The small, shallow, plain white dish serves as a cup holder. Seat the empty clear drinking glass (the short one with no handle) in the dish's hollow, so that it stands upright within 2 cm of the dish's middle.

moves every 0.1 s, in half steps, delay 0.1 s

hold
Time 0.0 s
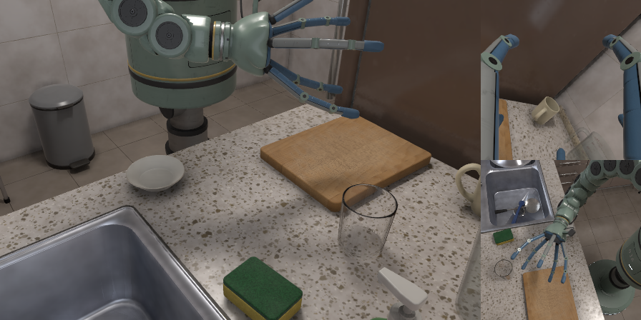C534 R545560417600507500498520402182t500400692i595469692m559581692r441581692l405469692e452508436

hold
hold
hold
hold
hold
hold
hold
hold
R500500500
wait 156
R495496482495498509500t500501500i499500500m500499500r500499500l501500500
R493490463489496517500t500507500i494502500m496495500r504495500l506502500
R493488455485496525500t500512500i489504500m493491500r507491500l511504500
R494490456484494529500t500511500i489503500m493491500r507491500l511503500
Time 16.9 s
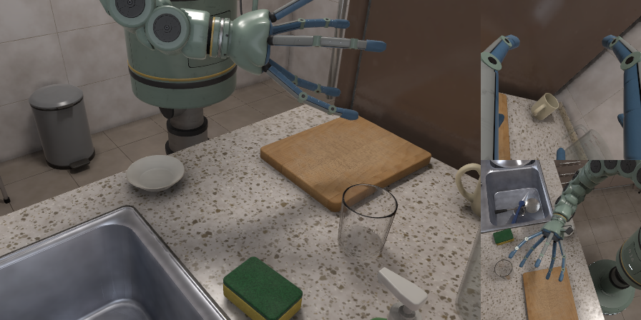C534 R544559412599515501499515401178t500405692i590471692m556577692r444577692l410471692e453501434

R496492458481494532500t500508500i490503500m494491500r506491500l510503500
R497496459480496533500t500505500i490503500m494491500r506491500l510503500
R497498462481496532500t500505500i490503500m494491500r506491500l510503500
R497498465481494532500t500506500i490503500m494491500r506491500l510503500
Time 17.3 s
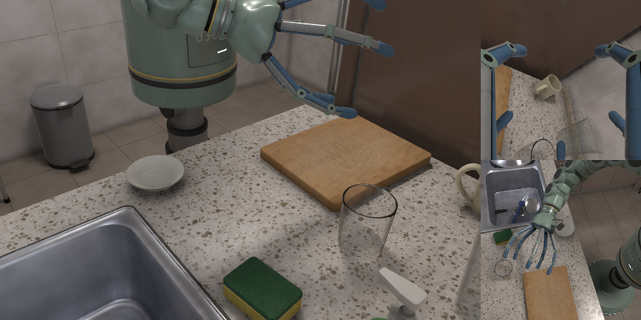C534 R543559403593537502502501400150t500417692i576475692m547565692r453565692l424475692e458488432

R500504465483494533500t500507500i490503500m494492500r506492500l510503500
R503504467483496533500t500508500i496501500m498497500r502497500l504501500
R503506467480496533500t500509500i497501500m498497500r502497500l504501500
R502508469480494533500t500501500i495502500m497496500r503496500l505502500
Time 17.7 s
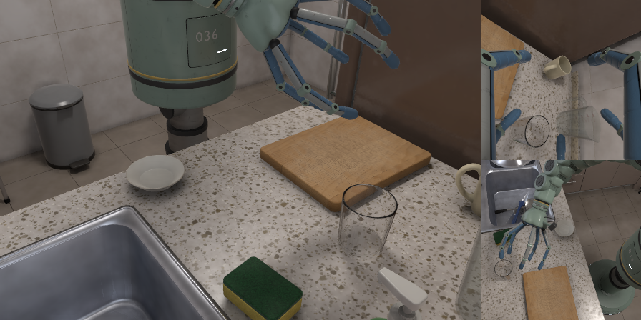C534 R542562396582558500508489401130t500426692i566478692m541557692r459557692l434478692e467478431

R505512472481494532500t500511500i477508499m485480499r515480499l523508499
R506516470481496532500t500502500i500500499m500500499r500500499l499500500
R506518473480496533500t500502500i507498500m504506500r496506500l493498500
R506520476480494533500
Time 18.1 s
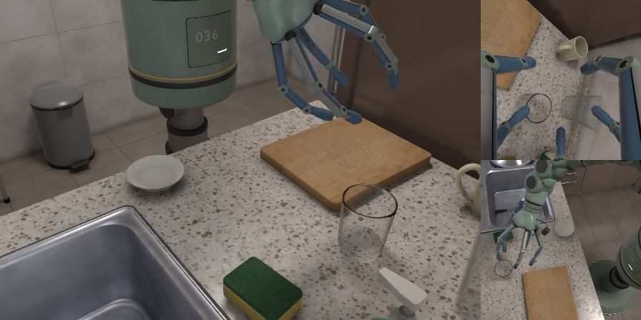C534 R542566389566575495516479404111t500433692i557482691m535548691r465548691l443481692e479472431

R508522477481494532500
R509526481481494532500
R511530483480496533500
R512532484480496533500
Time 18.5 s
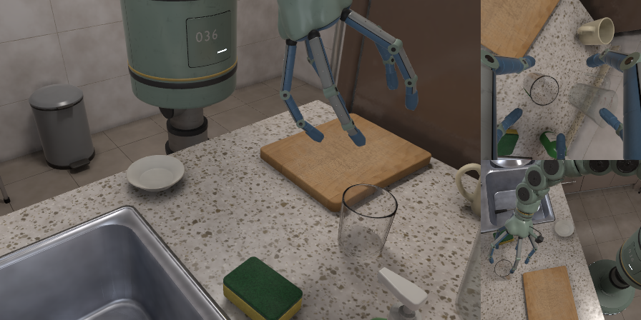C534 R543570384550585487526471408124t500432692i565479692m540555692r460555692l436479692e489470433

R512536484481494532500
R512538484483494530500
R514536488484496526500
R512530490485498519500
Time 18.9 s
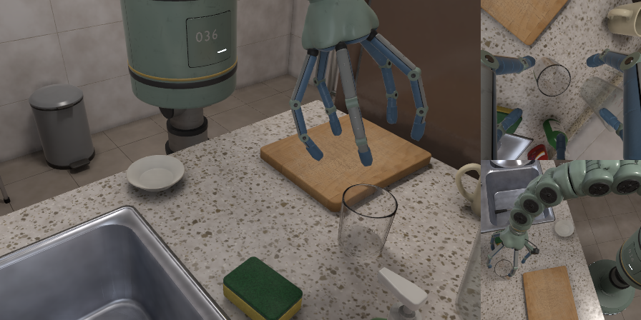C534 R544579380528593477538467414124t500432692i565479692m540555692r460555692l435479692e506475436

R507518495492498509500
hold
hold
R500500500
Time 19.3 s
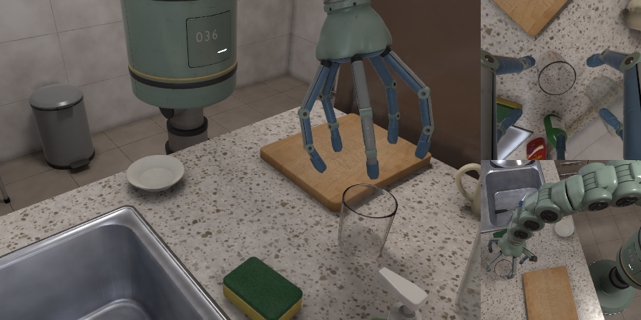C534 R545582378523593472541465416124t500432692i565479692m540555692r460555692l435479692e509477437

hold
hold
hold
hold
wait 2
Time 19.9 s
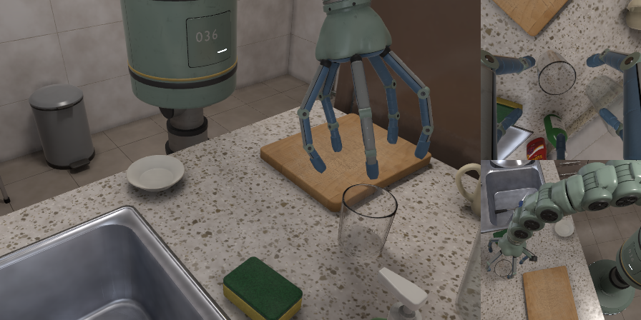C534 R545582378523593472541465416124t500432692i565479692m540555692r460555692l435479692e509477437

R507518495499500501500
R512536490
R514556488
R511566488
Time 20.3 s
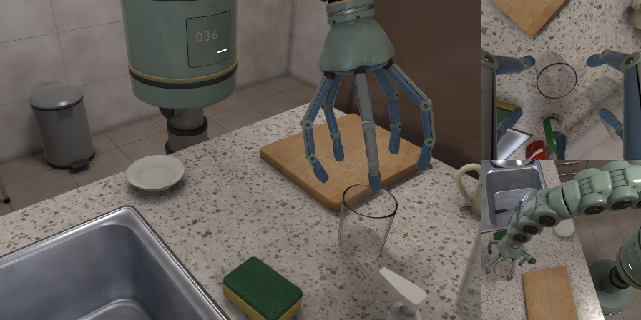C534 R547589377522594472542465416124t500432692i565479692m540555692r460555692l435479692e510483435

R508568491
R506568497t500507500i498501500m499498500r501498500l502501500
R503558500t500508500i496501500m497497500r503497500l504501500
R501550501l504501500
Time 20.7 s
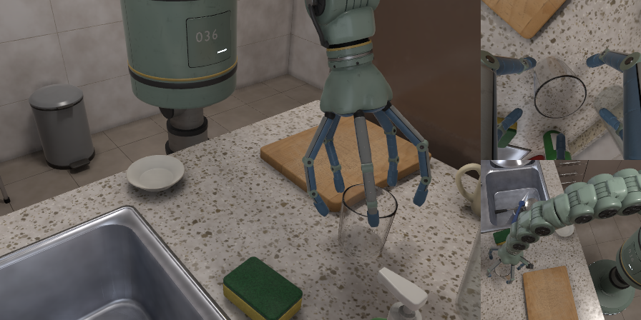C534 R548603376522594472542465416117t500438692i563480692m539553692r461553692l437480692e511495432

R501536499t500501500i496501500m497496500r503496500l504501500
R501524499i496501500m497496500r503496500l504501500
R500512500i496501500
Rt500501500l502501500
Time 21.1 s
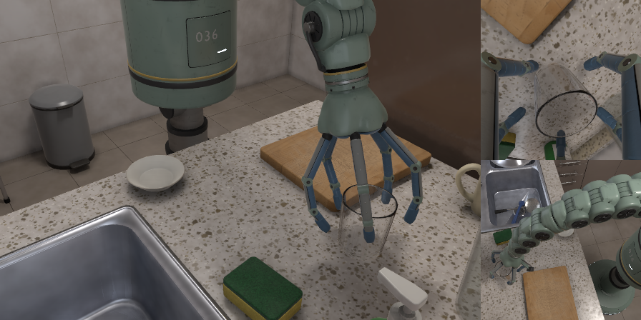C534 R548609375522593472542465416109t500439692i558481692m535549692r465549692l442481692e511500431

Rt500506499i489504499m493490499r507490499l511504499
R500502500t500500499i499500500m500500499r500500499l501500500
Rt500499500m502502500r498502500
hold
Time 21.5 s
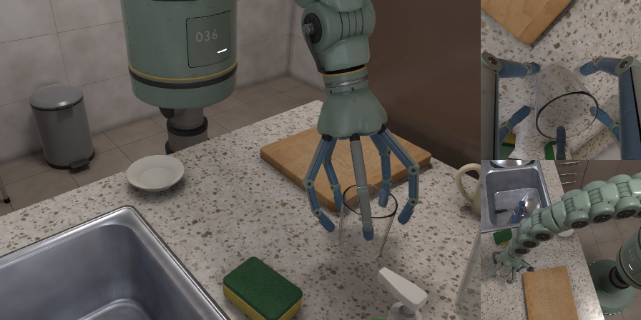C534 R548609375522593472542465416101t500441691i553483691m533545691r467545691l447483691e511500431

hold
hold
hold
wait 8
Rt500505500i495501500m497496500r503496500l505501500
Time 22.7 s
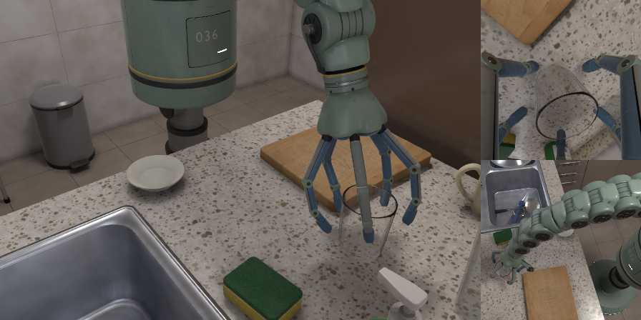C534 R548609375522593472542465416107t500440692i556482692m535548691r465548691l443482692e511500431

hold
Rt500505500m497496500r503496500
Rt500505500i495502500m497496500r503496500l505502500
Rt500505500m497496500r503496500
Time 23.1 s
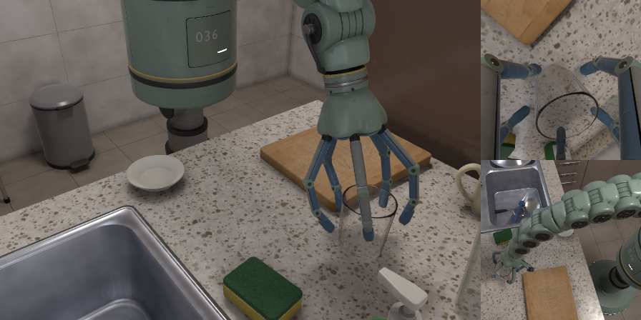C534 R548609375522593472542465416095t500446692i551483692m532543692r468543692l449483692e511500431

Rt500505500i495502500m497496500r503496500l505502500
Rt500505500i495502500m497496500r503496500l505502500
Rt500505500i495502500m497496500r503496500l505502500
Rt500505500i495502500m497496500r503496500l505502500
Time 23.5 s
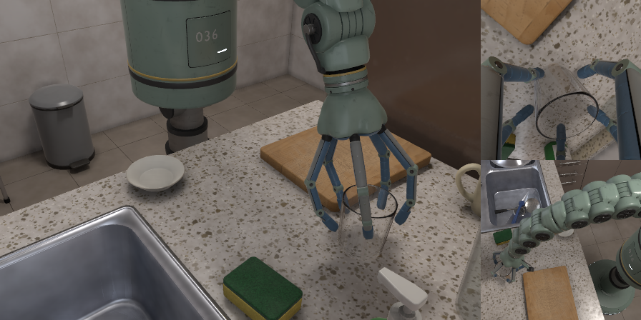C534 R548609375522593472542465416082t500453692i544486692m528538692r472538692l455485692e511500431

Rt500505500i495502500m497496500r503496500l505502500
Rt500505500i495502500m500499500r503496500l505502500
Rt500500499i495502500r500499500l505502500
Rt500502499i498501499m498498499r501498499l502501499
Rt500511498i486505497m490487497r509488497l513504497
Rt500520496i475508493m484478494r516478494l524508493
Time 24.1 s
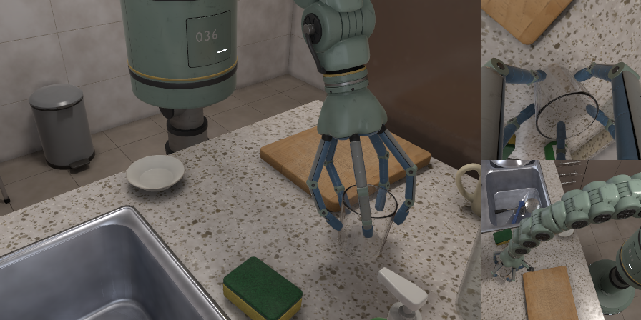C534 R548609375522593472542465416077t500456691i541487692m527537691r474536691l460487692e511500431

Rt500524494i468510490m480473491r520473491l531510491
R500490500r519474491
R499474501i469510491m481474492
R487454505r518475492
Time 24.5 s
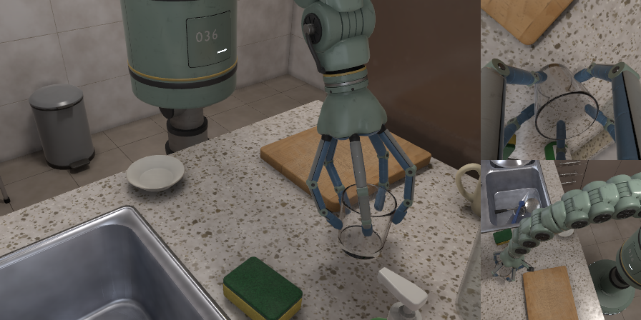C534 R548608375522593472542465416073t500458691i539487691m526536691r475534691l462488691e511498431

R471442514500502500500
R446448526501508501500
R424468538501516501500
R408486543501522501500
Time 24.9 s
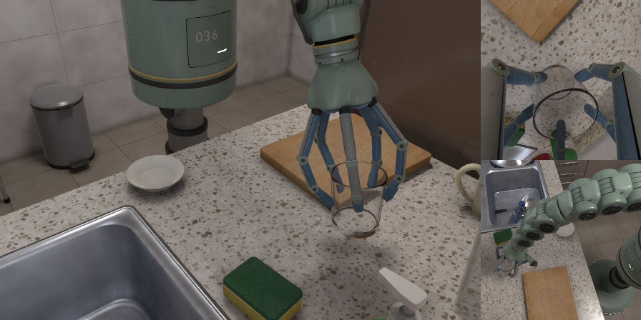C534 R540598379521593470538464415071t500458691i540487691m525534691r476533691l462488691e507485436

R403496546503524503500
R403500549504526501500
R403498546503528503500
R400500549503528503500
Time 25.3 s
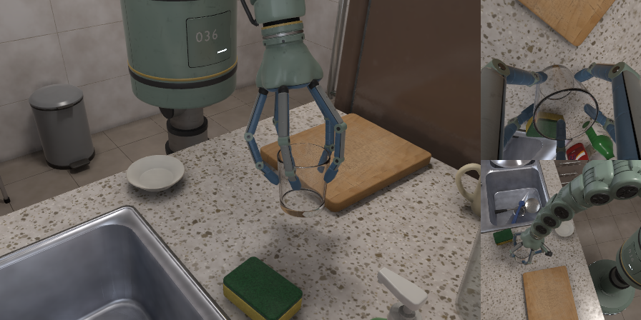C534 R519597389517593468522465409071t500458691i540487691m525534691r476533691l462488691e497478439

R401500548503528503500m483475493l529508492
R401498545503530503500m483475493l529508492
R400500546504530504500m484475492l529508491
R400500549504528504500m484475492r518477492l529508491
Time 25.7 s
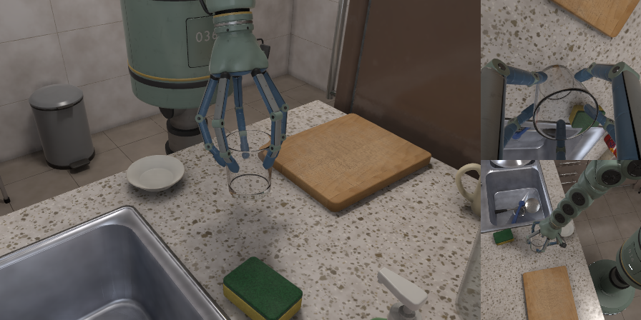C534 R498598399510594466503466406071t500458691i540487691m525534691r476533691l462488691e483474442

R398500545503528503500m484475492l529508491
R403502546503526503500m484475492l529508491
R408500543503524503500m484474492l529508491e431496515
R419500537503520503500m484474492l529508491e434496515
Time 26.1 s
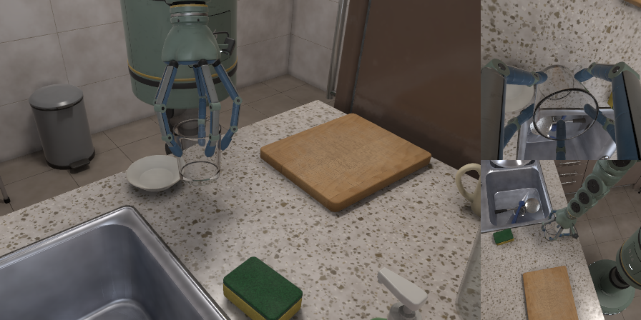C534 R480598407504594466488467407071t500458691i540487691m525535691r476533691l462488691e472473445

R430500531501516501500m484474492r518477492l529508491e447500513
R443500526501510501500m484474492r518477492l529507491e459498511
R456500522501506501500m484474492r518477492l529507491e465498511
R472500512i468509490m485474492r518477492l529507491e478500507
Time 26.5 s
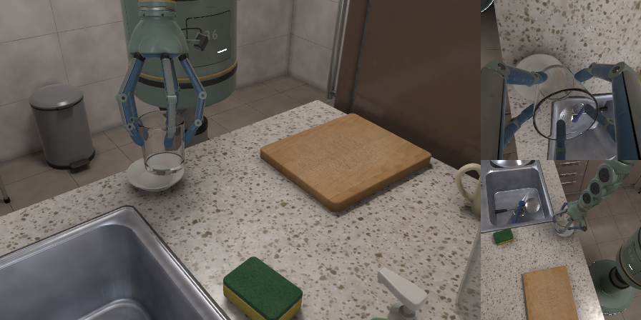C534 R464598415500594466477467408071t500458691i540487691m525534691r476533691l462488691e455472449

R487500505i468509490m485474492r518477492l529507491e496500502
Ri468509491m485474493l530507492e504498498
R500498500i468509491m485474492r518477492l530507492
Ri468509491m485474492r518477492l530507492
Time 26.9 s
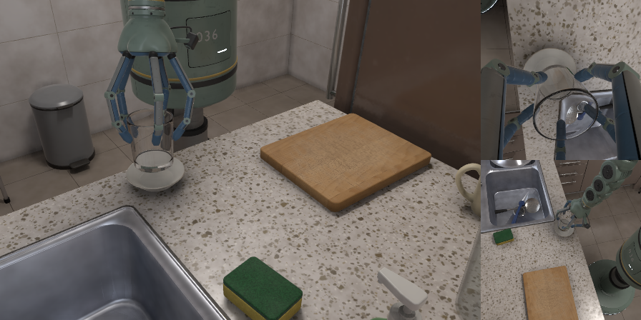C534 R461598416499594467477467408071t500458691i540487691m525534691r476533691l462488691e454472449

Ri468509490m485474492r518477492l530507491
Ri468509490m485474492r518477492l530506491
Ri468509490m485473492r518477492l530506491
Ri468509490m485473492r518477492l530506491
Ri468509490m486473492r518477492l530506491
Ri468509491m486473492r518477492l530506492
Ri468509490m486473492r518477492l530506491
Ri468509490m486473492r518477492l530506491
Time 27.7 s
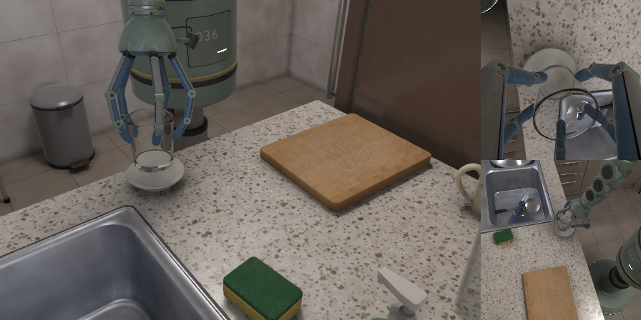C534 R461598416499594467477467408071t500458691i540487691m525534691r476533691l462488691e455472449

Ri468509490m486473492r518477492l530506491
Ri468509491m486473493r518477493l530506492
Ri468509491m486473493r518477493l530506492
Ri468509491m486473492r518477493l530506492
Ri468509491m486473492r518477493l530505492
Ri468509490m486473492r518478492l530505491
R500502500501500501500i468509490m486473492r518478492l530505491
R500512500506500500500i468508490m486473492r518478492l530505491
R499522499510500498500i468508491m486473492r517478493l530505492
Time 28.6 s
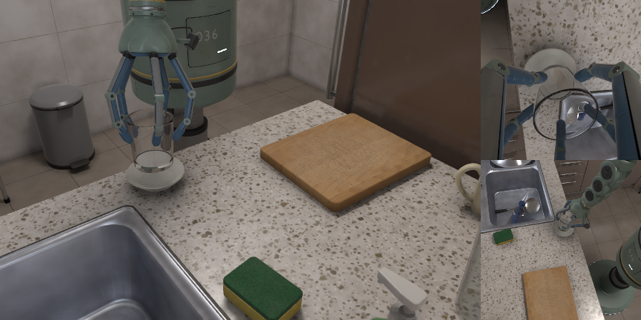C534 R461599416499595469477469408071t500458691i540487691m525534691r476533691l462488691e456473448

R497526497510500498500i468508491m486473492r517478493l529505492
R500524500508500500500i468508491m486473492r517478493l529505492
R501522501i468508490m486473492r517478492l529505491
R499518499i468508490m487473492r517478493l529505492
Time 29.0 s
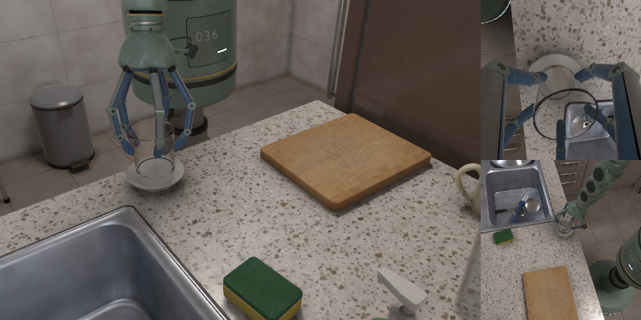C534 R461605416499597475476475406071t500458691i540487691m525535691r476533691l462488691e458477443

R497514500i468508490m487473492r517478493l529505492
R500508500i468508491m487473492r517478493l529505492
Ri468508491m487472492r517478493l529505492
Ri468508490m487472492r517478493l529505492
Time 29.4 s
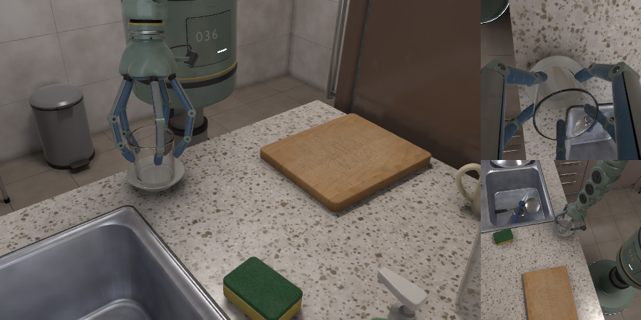C534 R461607416499597474476475406071t500458691i540487691m525535691r476533691l462488691e457479443

Rt500523495i468508490m487472492r517478493l529505492
R500500500i468508490m487472492r517479493l529504492
Ri468508490m487472492r517479493l529504492
Ri468508491m487472492r517479493l529504492
Ri468508490m487472492r517479493l529504492
Rt500511498i483504496m493486497r509489497l515502497
Rt500500499i500500501m500500501r500500501l500500501
Rt500499500i501500500m501501500r499501500l499500500
Rt500499500i501500500m501501500r499501500l499500500
R500502500t500499500i501500499m501501499r499501499l499500499
Rt500498500i502499500m501502500r499502500l498499500
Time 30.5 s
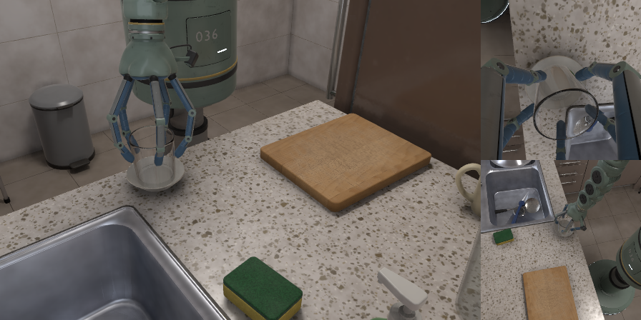C534 R461607416499597474476475406076t500456691i542486692m527537691r475535691l460487691e457479443

Rt500492500i508498500m504506500r495507500l490497500
Rt500487500i512496500m507510500r492511500l486495500
Rt500489500i511497500r493510500l488496500
hold
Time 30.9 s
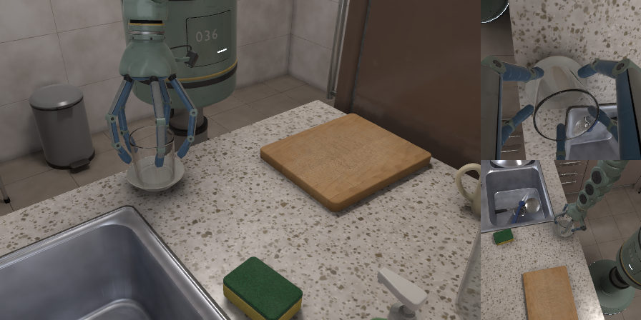C534 R461608416499597474476475406092t500448691i549484692m531542691r470541691l451484691e457480443

hold
hold
R500492500t500495500i505498500m503504500r497504500l495498500
R500476500t500489500i510497500m506509500r494509500l490497500
R500458500t500489500i511497500m507509500r493509500l489496500
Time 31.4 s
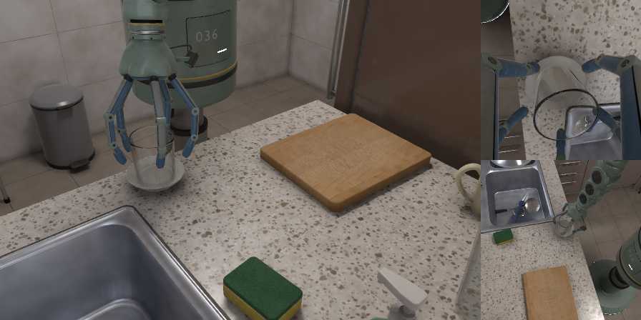C534 R461606416499597474477475406109t500439691i558481692m536549691r464549691l442481691e457477444

R500440500t500493500
R500424506
R501412514
R500418527
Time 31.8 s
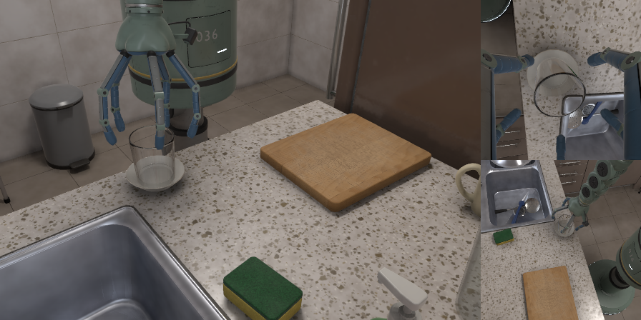C534 R461592417499596474476474406128t500430691i567478692m541557691r459557691l433478691e461463451

R500432538
R502446542
R502460540
R501476528
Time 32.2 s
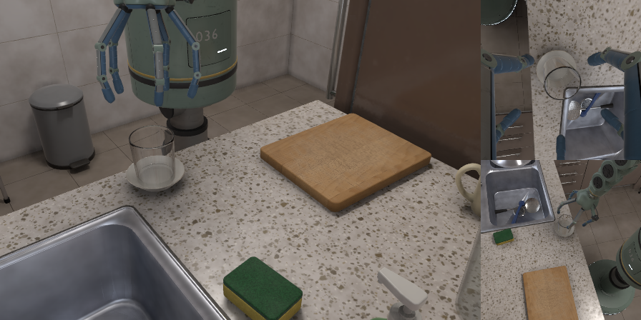C534 R461578424499596473477474406128t500430691i567478692m541557691r459557691l433478691e463452463

R499492516
hold
hold
hold
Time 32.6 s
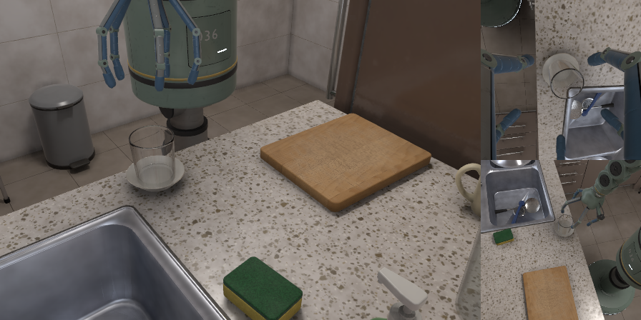C534 R461576427499597474477475406128t500430691i567478692m541557691r459557691l433478691e464450464

hold
hold
hold
hold
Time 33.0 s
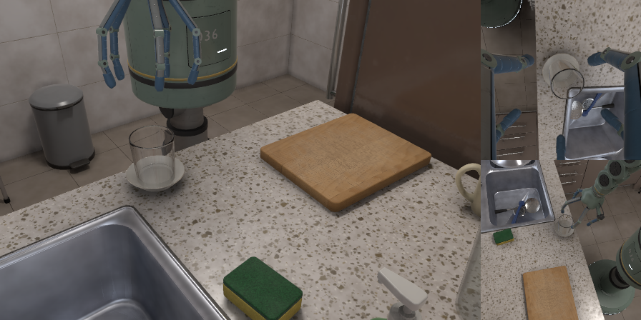C534 R461576427499597474477475406128t500430691i567478692m541557691r459557691l433478691e464450464

hold
hold
hold
hold
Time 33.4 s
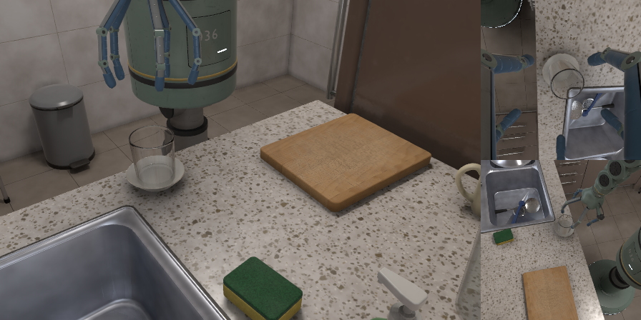C534 R461576427499597474477475406128t500430691i567478692m541557691r459557691l433478691e464450464

done
